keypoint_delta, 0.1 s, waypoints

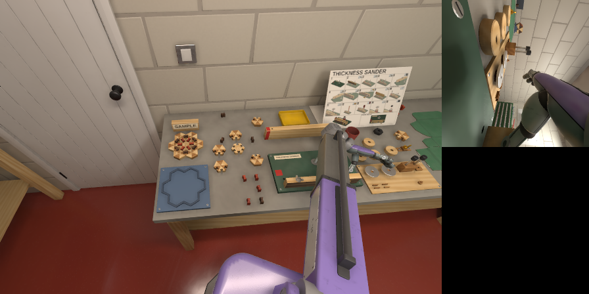R 635 770 443, 15 50 -85, 97 -26 1, 93, tips 12 -37 104, 21 130 99, 4 132 103, -13 132 99, -32 124 76. Base. Camera 831, 0 80 60, 100 0 0

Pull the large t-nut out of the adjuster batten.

R498508492506498497506500506t489506503i500500500m500500500r500500500l500499501 B500500500
